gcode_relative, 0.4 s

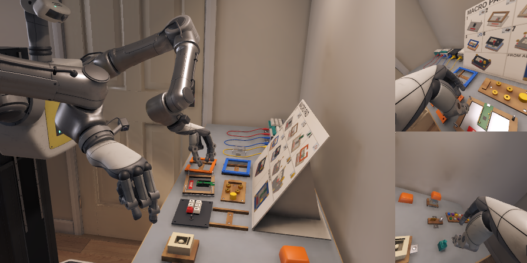R 531 -432 163, 31 -12 -94, 77 -55 32, 19, tips 15 26 134, 16 76 136, 7 47 80, -11 44 71. L 568 52 75, 27 -8 -96, -53 -84 -8, 29, tips 15 -28 135, 25 -76 136, 7 -71 135, -11 -43 71. Base. Camera 708 -917 481, -16 94 -30, 98 18 2

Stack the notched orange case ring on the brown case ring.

T1 G91 G1 X0.0 Y0.0 Z0.0 A0.0 B0.0 C0.0 S19.2
T2 G91 G1 X4.1 Y23.9 Z-0.4 A4.3 B-3.7 C-14.7 S18.1
T2 M100 (thumb) 0.1 -4.9 -1.5
T2 M100 (index) 0.0 3.6 -0.9
T2 M100 (middle) 0.0 5.0 -0.9
T2 M100 (ring) 0.0 0.0 -1.1
